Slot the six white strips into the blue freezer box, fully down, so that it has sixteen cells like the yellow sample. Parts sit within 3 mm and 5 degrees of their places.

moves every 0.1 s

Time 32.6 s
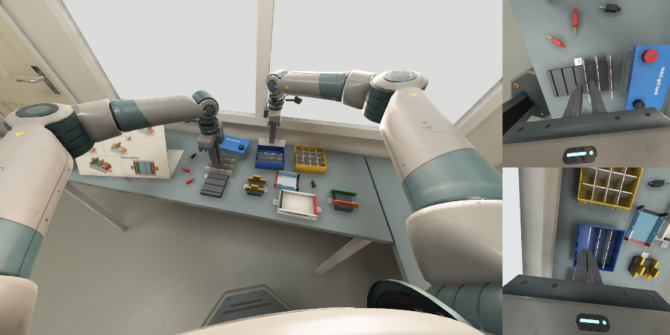C548 R523627408500600500487500401001e582544348 L462631375500600500520500598018e396552323

hold
hold
R499506499 L500510499501500499500
R499514499500499501500 L501520499
R499521499 L501528499
R499523499 L500527500
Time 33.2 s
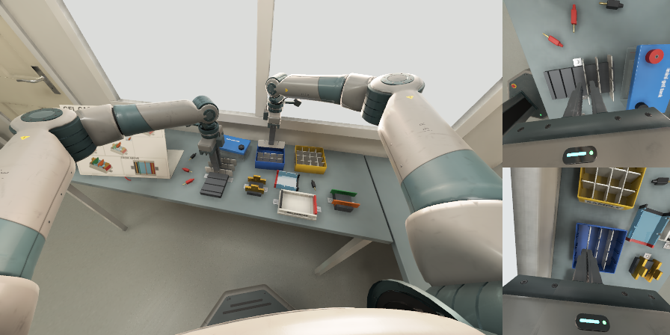C548 R522630409500600500488500401001e582546349 L462636375500600500520500598018e396555323

R500524498 L501519499
R499523498 L500510499
R500522498
R500520498
R500514499
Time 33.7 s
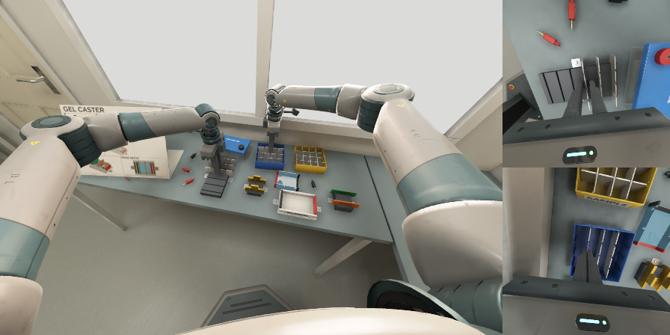C548 R522640408499600500488500401001e581552349 L463641375501600500520499598018e396558323

hold
hold
hold
R500500499500500500517 L500499499500500500482
hold
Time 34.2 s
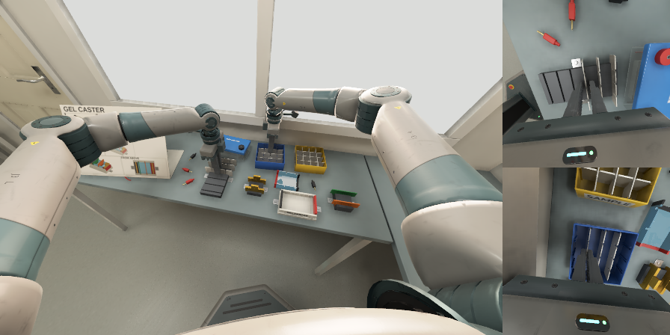C548 R522642408500600500488500401018e581553349 L463641375501600500520499598018e396558323

hold
hold
R499492499 L500492499
R499481499 L500481499
R499464498500500501500 L500464499e500481501
